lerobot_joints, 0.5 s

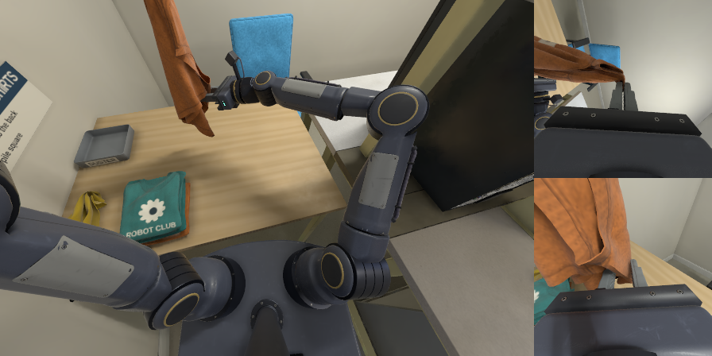R joints 2 48 43 80 22 18 -74, 591 152 238, 36 89 -26, 93 -38 0, 26. L joints -45 14 -9 44 -41 67 108, 540 154 589, 93 -4 -38, 38 -2 93, 3. Torso joints 387. Base. Head -5 58. Camera 41 -6 586, 53 -5 -85, -9 -100 0
{"right_j1.pos": 1.5, "right_j2.pos": 48.1, "right_j3.pos": 43.4, "right_j4.pos": 79.8, "right_j5.pos": 21.7, "right_j6.pos": 17.9, "right_j7.pos": -73.6, "right_grip.pos": 24, "left_j1.pos": -44.7, "left_j2.pos": 14.4, "left_j3.pos": -8.9, "left_j4.pos": 44.3, "left_j5.pos": -41.2, "left_j6.pos": 67.2, "left_j7.pos": 107.6, "left_grip.pos": 2, "t1.pos": 386.6, "forward.pos": 0.0, "left.pos": 0.0, "turn_left.pos": 0.0, "pan.pos": -4.9, "tilt.pos": 58.0}

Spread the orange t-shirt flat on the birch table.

{"right_j1.pos": 1.6, "right_j2.pos": 48.0, "right_j3.pos": 43.4, "right_j4.pos": 79.8, "right_j5.pos": 21.7, "right_j6.pos": 17.9, "right_j7.pos": -73.6, "right_grip.pos": 20, "left_j1.pos": -44.7, "left_j2.pos": 14.3, "left_j3.pos": -8.9, "left_j4.pos": 44.4, "left_j5.pos": -41.3, "left_j6.pos": 67.1, "left_j7.pos": 107.7, "left_grip.pos": 0, "t1.pos": 386.6, "forward.pos": 0.0, "left.pos": 0.1, "turn_left.pos": 0.0, "pan.pos": -4.9, "tilt.pos": 58.0}
